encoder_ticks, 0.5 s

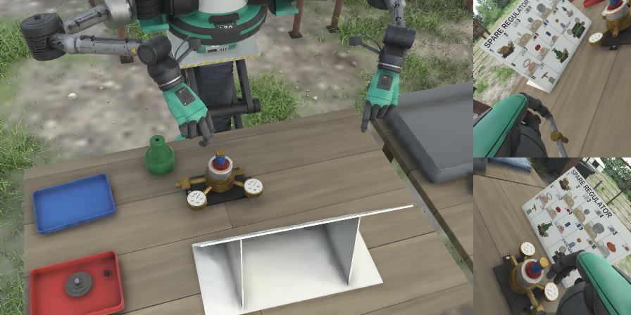R joints 98 68 -76 121 82 -69 25, 483 -176 186, -1 -1 -100, 87 50 -1, 48, tips 15 16 125, 24 79 126, 6 78 125, -10 40 66, -21 40 59. L joints 74 78 -57 110 92 -63 -5, 504 288 142, -1 0 -100, -82 58 1, 43, tips 15 -8 125, 15 -85 125, 6 -45 63, -10 -43 56, -22 -42 51. Torso joints 226. Base. Camera 1217 -322 982, -61 21 -76, 28 96 4
3163,2820,1188,3425,2982,1266,2335,48,15,16,125,24,79,126,6,78,125,-10,40,66,-21,40,59,2891,2934,1394,3303,3089,1327,1995,43,15,-8,125,15,-85,125,6,-45,63,-10,-43,56,-22,-42,51,226,0,0,2048

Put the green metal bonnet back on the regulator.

3067,2975,1249,3347,3406,1202,1531,48,15,16,125,24,79,126,6,78,125,-10,40,66,-22,40,59,2891,2934,1395,3304,3088,1326,1996,28,16,-21,124,16,-73,125,6,-45,63,-11,-44,55,-21,-41,51,226,0,0,2048
